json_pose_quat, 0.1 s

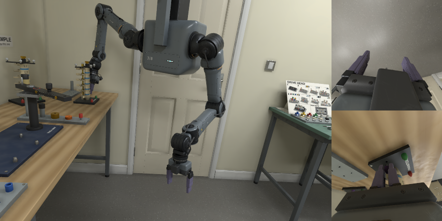R 116 -587 874, 36 14 -92, -37 93 0, 14. L 272 301 640, 0 11 -99, -5 -99 -11, 94. Base. Camera 960 623 1213, -81 -51 -29, -56 82 11
{"right": {"position": [0.116, -0.587, 0.874], "rotation": [0.195, -0.185, 0.962, 0.037], "gripper": 0.014}, "left": {"position": [0.272, 0.301, 0.640], "rotation": [0.053, -0.998, 0.026, 0.000], "gripper": 0.094}, "base": [0.000, 0.000, 0.000]}

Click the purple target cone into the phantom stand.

{"right": {"position": [0.116, -0.586, 0.869], "rotation": [0.196, -0.185, 0.962, 0.038], "gripper": 0.000}, "left": {"position": [0.273, 0.301, 0.641]}}
